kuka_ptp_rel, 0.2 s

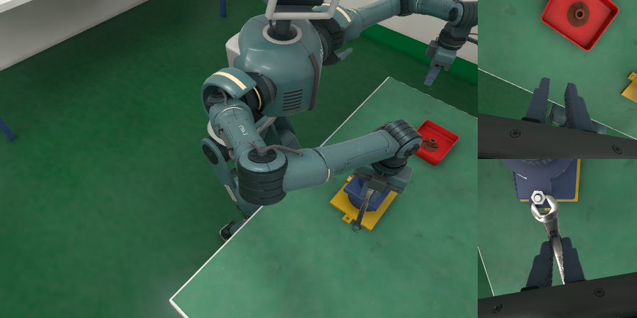R joints 116 35 -106 106 -70 84 -37, 426 -123 189, 1 0 -100, 97 24 1, 13. L joints 101 75 -76 117 105 -110 -119, 358 338 234, 0 0 -100, 28 -96 0, 21. Torso joints 334. Base. Camera 488 -670 912, -41 45 -79, 74 68 0

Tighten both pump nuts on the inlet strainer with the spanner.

R: PTP_REL {A1 0.02, A2 -0.57, A3 0.23, A4 0.08, A5 0.17, A6 -0.06, A7 0.66}
R: GRIP(0.0)
L: PTP_REL {A1 0.01, A2 -0.05, A3 0.00, A4 0.00, A5 0.00, A6 -0.01, A7 0.05}
